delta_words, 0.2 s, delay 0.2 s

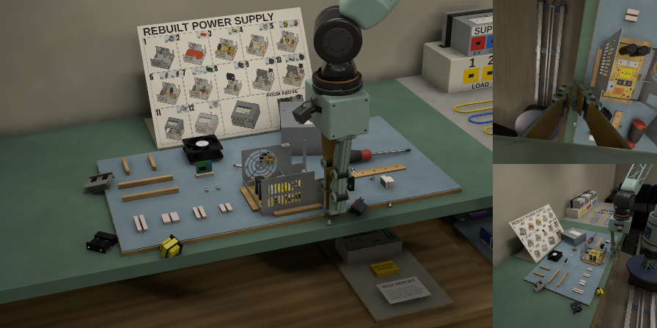R 148 762 1304, 1 100 1, -30 -1 95, 13. Base. Camera 816, -2 46 89, 100 3 0

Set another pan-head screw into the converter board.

R right 1 down 6 near 1 cw 1 B500500500
